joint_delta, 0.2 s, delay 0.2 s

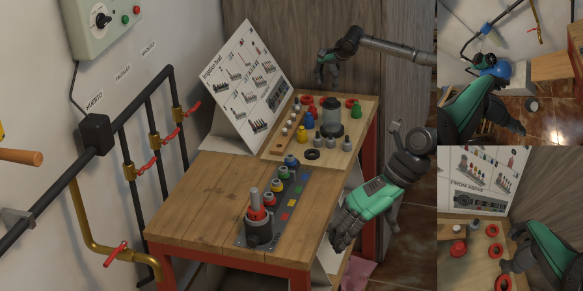R joints 0 47 31 77 24 -64 32, 385 -715 846, 3 0 -100, 50 -86 2, 53, tips 15 12 125, 24 81 125, 6 81 126, -10 40 66, -22 39 59. L joints 55 86 -36 132 67 -81 55, 428 305 1075, 0 0 -100, -99 -17 0, 96, tips 15 12 123, 21 -106 124, 4 -106 125, -13 -107 122, -28 -104 102. Torso joints 284. Base. Camera 594 1346 1970, 7 -84 -54, -99 -1 -11

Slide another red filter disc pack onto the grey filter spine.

R517482472462481542506499t500500500i500500500r500500499l500500500 L500499500500500500500500
